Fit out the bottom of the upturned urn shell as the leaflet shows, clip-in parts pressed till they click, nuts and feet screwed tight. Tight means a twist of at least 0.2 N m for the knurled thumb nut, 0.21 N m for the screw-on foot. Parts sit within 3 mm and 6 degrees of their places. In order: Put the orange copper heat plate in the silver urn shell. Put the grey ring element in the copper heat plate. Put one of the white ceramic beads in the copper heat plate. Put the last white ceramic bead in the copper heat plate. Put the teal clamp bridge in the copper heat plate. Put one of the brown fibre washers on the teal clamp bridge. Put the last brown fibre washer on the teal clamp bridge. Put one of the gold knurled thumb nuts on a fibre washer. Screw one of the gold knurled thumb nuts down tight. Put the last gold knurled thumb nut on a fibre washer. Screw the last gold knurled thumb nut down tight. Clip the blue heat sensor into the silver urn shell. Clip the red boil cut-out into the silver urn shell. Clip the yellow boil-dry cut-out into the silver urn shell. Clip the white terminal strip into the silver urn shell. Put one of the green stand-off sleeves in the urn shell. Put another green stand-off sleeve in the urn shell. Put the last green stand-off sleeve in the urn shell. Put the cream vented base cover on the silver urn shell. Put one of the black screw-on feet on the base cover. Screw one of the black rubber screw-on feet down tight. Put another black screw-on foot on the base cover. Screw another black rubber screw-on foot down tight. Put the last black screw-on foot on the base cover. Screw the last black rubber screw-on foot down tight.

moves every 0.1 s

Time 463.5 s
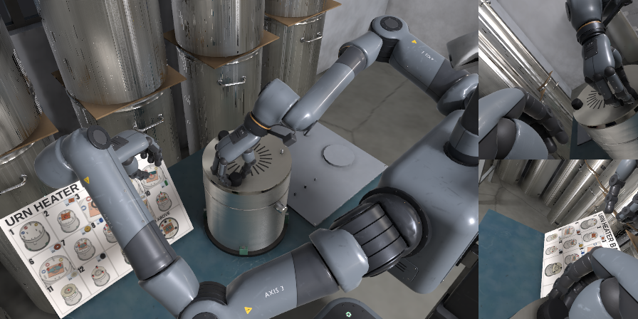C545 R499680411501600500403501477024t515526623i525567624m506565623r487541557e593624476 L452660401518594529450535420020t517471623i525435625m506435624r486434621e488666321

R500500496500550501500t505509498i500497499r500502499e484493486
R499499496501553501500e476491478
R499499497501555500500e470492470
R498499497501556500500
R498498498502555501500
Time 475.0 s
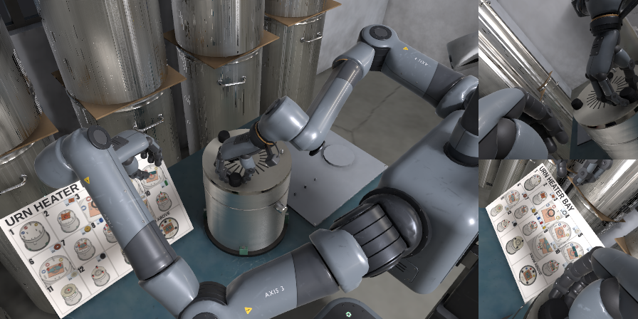C545 R499681411501600499407501537024t515526623i525567624m506565624r486543556e586628472 L452660401518594529450535420020t517471623i525435625m506435624r486434621e488666321

R499499497501555501500e467496465
R498499498502555501500m500499499e467494459
R499498498502556500500t504507499e471480453
R499498498501538500500t502504500i500498500m500499500e484470463
R499498498501508501500t499500500i500499500m500500501e498476486
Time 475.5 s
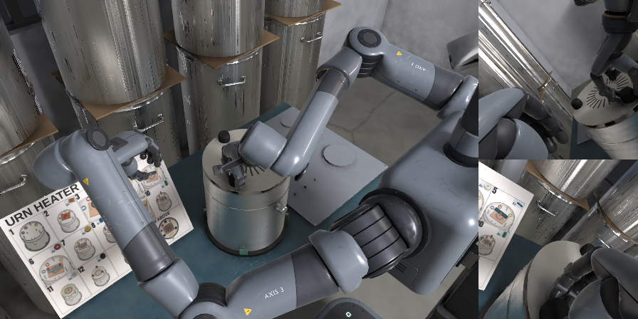C545 R499681410501600499464501593025t516526623i525568624m506567624r486543556e572620453 L452660400518594529450535420020t517471623i525435625m506435624r486434621e488666321

R499498500501480501500t499498500i500501500m500500501
R499499501500461501500t500498500m500500499
R500500500500451500500t500497500i500502500m500501499e526498534
R500500499500448500500t500497500i500503500m500503499
R500500499500448500500t500497500e529506533
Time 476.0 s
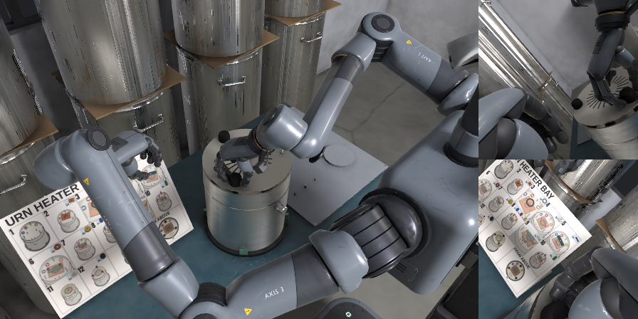C545 R499681410500600500408500539031t515522623i526570624m506570624r486543556e582617466 L452660400518594529450535420020t517471623i525435625m506435624r486434621e488666321

R501500500499448500500m500503500r500499502
R501500500499450500500i500501500r500499503e523507522
R500500500499453500500t501499500i500501500m500502501r500498506
R500499500499457500500i500501500r500498506
R500499500499459500500i500501500r500499506
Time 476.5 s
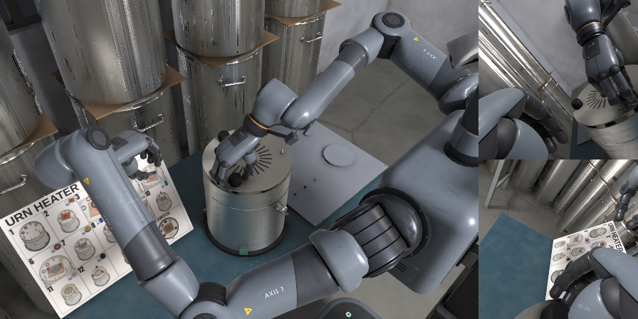C545 R499681410500600501412501452035t516521623i526572624m506573625r487540563e593621476 L452660400518594529450535420020t517471623i525435625m506435624r486434621e488666321

R500499500499459500500r500500504
R500500499500457500500r500500503e486540497
R500500500500453499500
R501501500500450499500i500495500m500494500
R501500499500448499500i499490500m500489500
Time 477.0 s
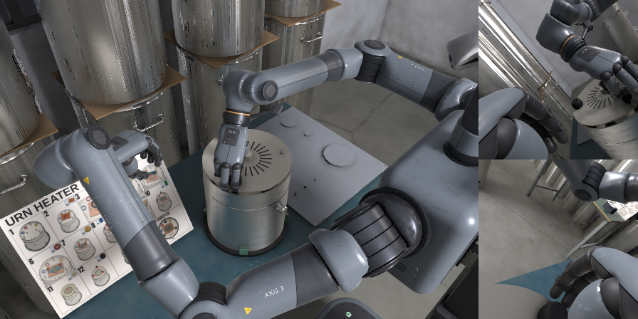C545 R499681410499600500481500402034t517520623i526570624m506570625r487540566e584637472 L452660401518594529450535420020t517471623i525435625m506435624r486434621e488666321

R501499498500459499500t500504500i500499500m500499500
R501499498500480499500t501510499i500499500m500499499r500500498
Rt501514498i500499499m500499498r500500497
hold
R501500498500500499500t501512498i500497499m500497499r500500497
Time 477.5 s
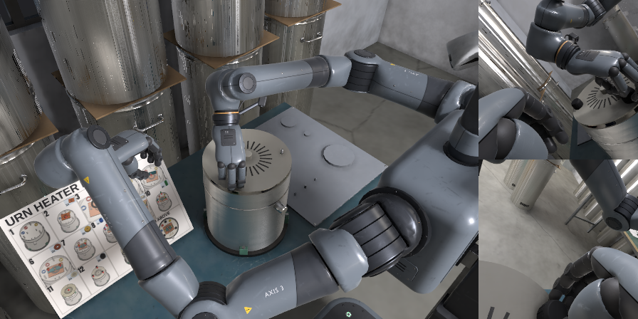C545 R499681411499600499508500400025t517524623i525567624m506565623r487540564e577639464 L452660401518594529450535420020t517471623i525435625m506435624r486434621e488666321

Rt501511498i500497500m500498500r500500497
hold
R501499497501512499500r500500497
R501500497501535499500e521494525
R501500498501549499500i500498499r500501497
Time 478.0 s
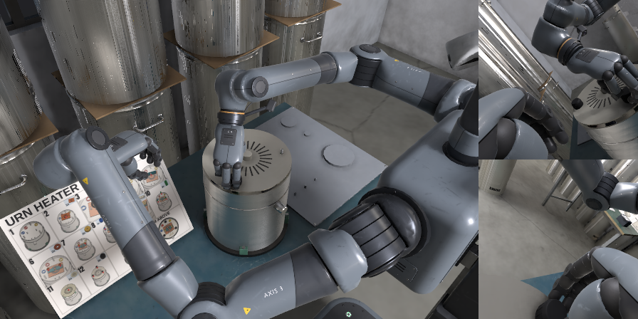C545 R498681411500600501474501403024t515525623i525566624m506564623r487540559e581638469 L452660401519594529450535420020t517471623i525435625m506435624r486434621e488666321

R503500497500550500500t503511498
R502500497500548500500r500501498e524473517
R502500496499545500500i500497499r500501499
R501500496500543500500r500501499e509483504
R501500496500544500500t505509498r500501499e501494500
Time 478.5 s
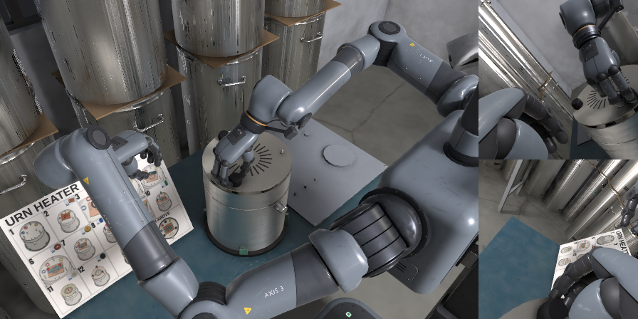C545 R499681411501600500410501457023t515526623i525566624m506564623r487542557e593627477 L452660401518594529450535420020t517471623i525435625m506435624r486434621e488666321

R501500496500546500500e493495494
R501500496500549501500e485494487
R500500496501552501500e477494480
R499499496501555500500m500498499e470491471
R499499497501556500500
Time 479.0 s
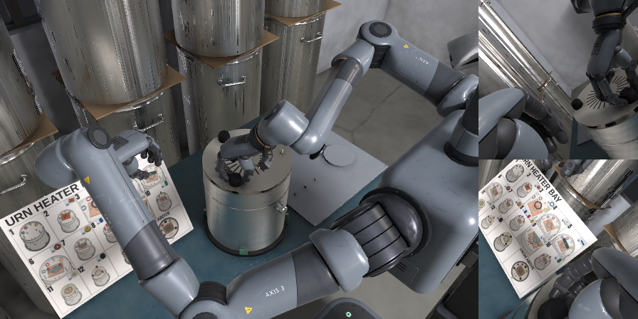C545 R499681411501600499413501550023t516526623i525567624m506565623r486542556e584624469 L453660401518594529450534420020t517471623i525435625m506435624r486434621e488666321

R499499497502556501500
R499498497502556501500e469492456
R499498498501544500500t503505499i500497499m500499499e479477459
R499498498501516500500t500501500i500499500m500499500e494476478
R499498498501489501500t500499500i500501500m500499500
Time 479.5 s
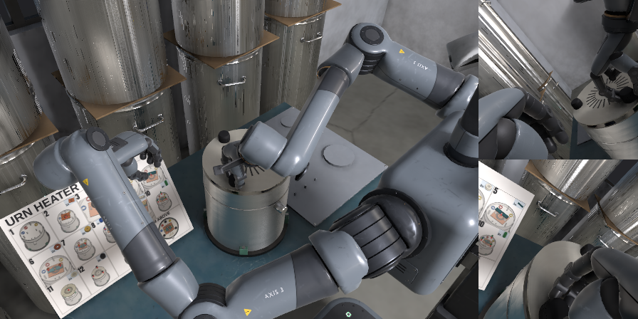C545 R499681411501600500461501592025t516526623i525568624m506567624r486542556e572617452 L452660400518594529450535420020t517471623i525435625m506435624r486434621e488666321

R499499499500466501500t499498500i500501500m500500499
R499500499500452500500t500497500i500502500m500501499e524496533
R500500499500448500500t500497500i500503500m500501499
R500499498500448501500t500496500i500502500m500502500e529505534
R501500499499448500500t500498500
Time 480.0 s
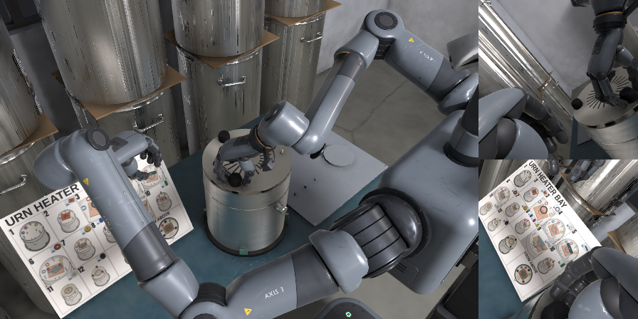C545 R499681410500600500403500526032t516522623i526571624m506569623r486542556e585617468 L452660400518594529450535420020t517471623i525435625m506435624r486434621e488666321

R501501500499449500500e524508524
R500500500499453500500
R500500500499456500500m500501500r500499502
R500500500499458500500t501499500i500501500m500502500r500499505
R499499500499460500500m500503501r500499505
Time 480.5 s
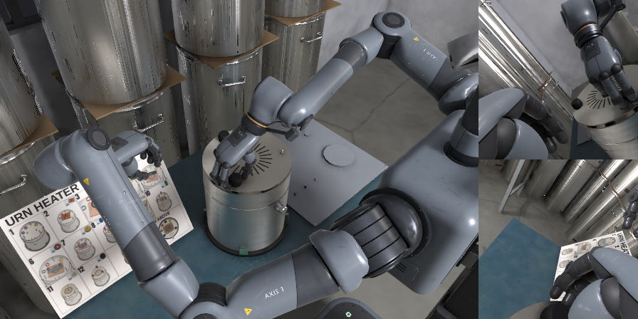C545 R499681410500600501418500443034t517521623i526572624m506571623r487541559e593621476 L452660400518594529450535420020t517471623i525435625m506435624r486434621e488666321

R500499499500458500500r500499505e488536499
R501500499500454499500r500499504e480547492
R501501500499451499500i500497500m500497500r500499505
R500500499499448499500i499492500m500491500
R501499498500454499500t500502500i500501500m500499500
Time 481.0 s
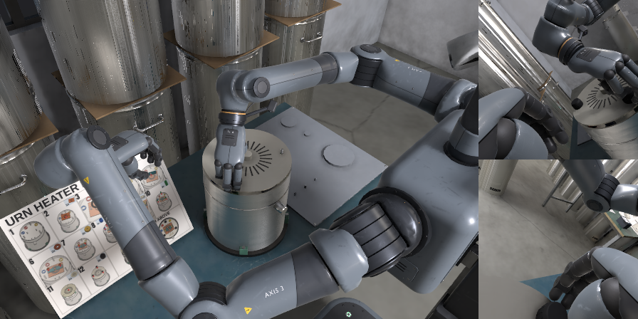C545 R499681410499600500493500400032t517520623i525568624m506567624r487540566e582638469 L452660401518594529450535420020t517471623i525435625m506435624r486434621e488666321

R502500497500474499500t500507500i500500499m500500499r500500499e481500479 Le500500499
R502499498500491499500t500511499i500500499m500500499r500500497
R502499500t500513498
Ri500497500m500497500r500500497
R501500497501507499500t501511498i500497500m500497500r500500497
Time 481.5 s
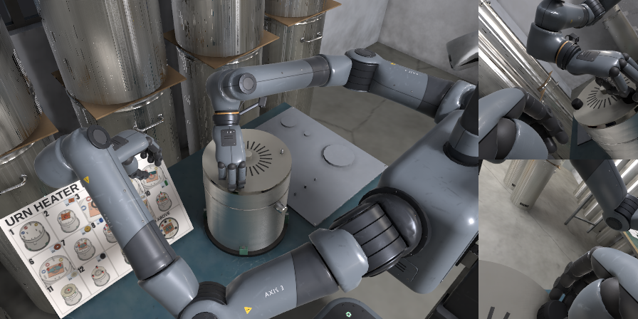C545 R499681411499600499507500400027t517524623i525567623m506567624r487540563e577639464 L452660401518594529450535420020t517471623i525435625m506435624r486434621e488666321

R500499496501528499500t501510498
R501499497500546499500r500500497
R503500497500549499500e529481526
R503499496499547499500r500501497
R502499495499545500500t504510499i500497500m500498500
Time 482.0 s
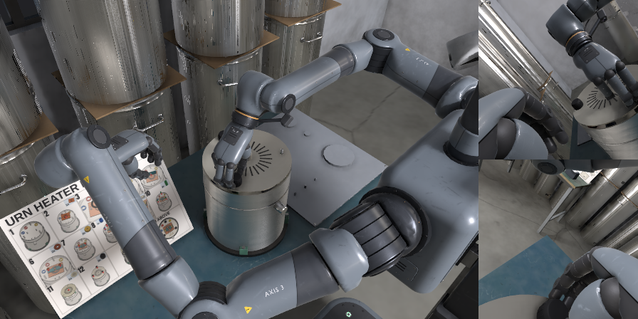C545 R499681411500600500432500426024t514525623i525566624m506565623r487541559e589631475 L452660401518594529450535420020t517471623i525435625m506435624r486434621e488666321

R501499496500543500500i500496500r500501498
R501500496500543500500r500501499e503489500
R501500496500546500500m500499499r500501499
R501500496500548500500r500501499
R500500496500551500500t504510498m500498499r500501499
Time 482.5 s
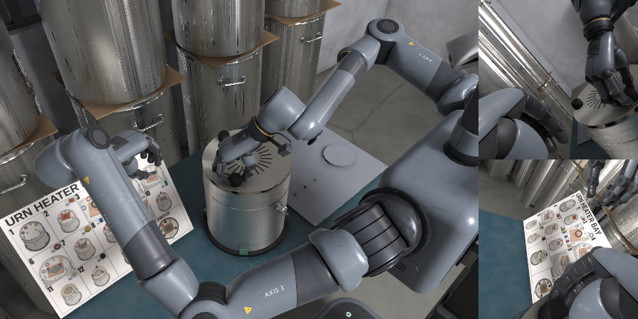C545 R499681411501600500400501502023t515526624i525566625m506565623r487542557e591625475 L452660401518594529450535420020t517471623i525435625m506435624r486434621e488666321

R500500496501554501500
R499499497501556501500e468491467
R499499497501556500500
R499499497501556500500e468496458
R499499497501552500500t504507499e474485455
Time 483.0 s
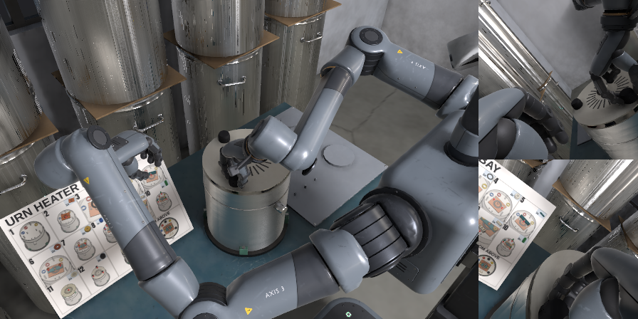C545 R499681411500600499451501587023t515526623i525567625m506566624r486543556e575622459 L452660400518594529450535420020t517471623i525435625m506435624r486434621e488666320

Rt501502500i500498500m500499500e487480470
R499499498502500501500t500499500i500500499m500500499
R500499499501474501500t500498500i500501500m500500499
R499500499500457500500t500498500i500501500m500501500
R500500499500449500500t500497500i500502500m500501500e527499535
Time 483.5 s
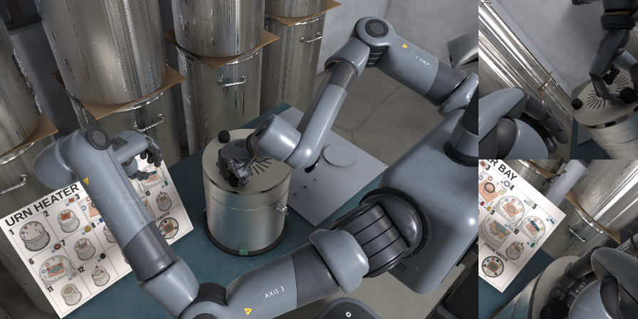C545 R499681410500600500426500568028t515524624i525569625m506568624r486543556e577617459 L452660400518594529450535420020t517471623i525435625m506435624r486434621e488666320

R501500499499448500500t500495500i500504500m500504500r500500501
R501500499499448500500t501496500m500505500r500499505
R500500500499448500500t501498500m500504500e526507526
R500500500499451500500r500499505
R500500500499454500500t501500500r500499505e513498509
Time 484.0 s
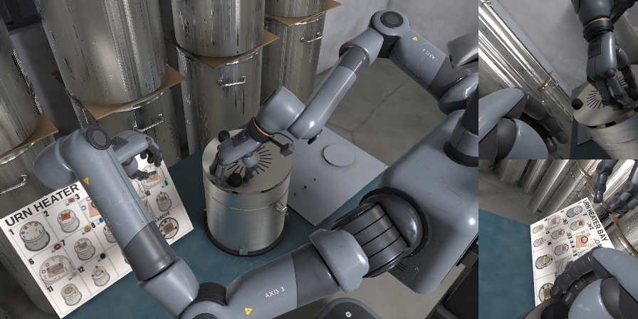C545 R499681410500600500403500477036t516520624i526573625m506573624r487542562e591619474 L452660400518594529450535420020t517471623i525435625m506435624r486434621e488666320

R500499500499457500500r500499505
R499498500499459500500r500499504
R500500499500460500500e491533502
R500501499500456500500e483554497
R501501500500452499500i500498500m500499501e475549487
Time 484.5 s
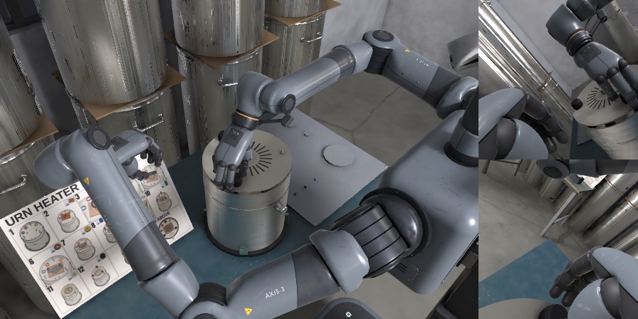C545 R499681410499600501450500413037t517519624i526573625m506573624r487540566e589632475 L452660400518594529450535420020t517471623i525435625m506435624r486434621e488666320

R501500500500449498500i499492500m500494501
R501499498500449499500m500489500
R501499497499465499500t500506499i500499499m500499499
R501499498500486499500t500511498i500499499m500500498r500500497
Rt501515498i500499499m500501499
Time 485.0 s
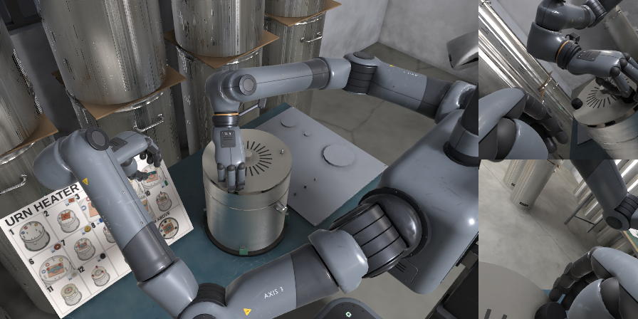C545 R499681410499600500508500400030t517521623i525567624m506568623r487540565e577640464 L452660400518594529450535420020t517471623i525435625m506435624r486434621e488666320

Rr500500497
Ri500498500m500498500r500500497
R501499496500516499500i500497500r500500497
R501500496501539499500t501510498e524493528
R502500497500549499500r500500497e530486530
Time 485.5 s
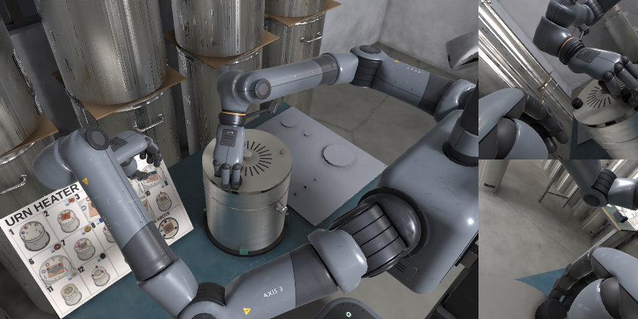C545 R498681411499600501471501404025t515524623i525565624m506566623r487540561e582639470 L452660401519594529450535420020t517471623i525435625m506435624r486434621e488666321

R503499497499550499500
R502500496499548499500r500501497
R502500496500546500500t504510498
R502500496500545500500e508487504
R501500496500547500500r500501499e499494498
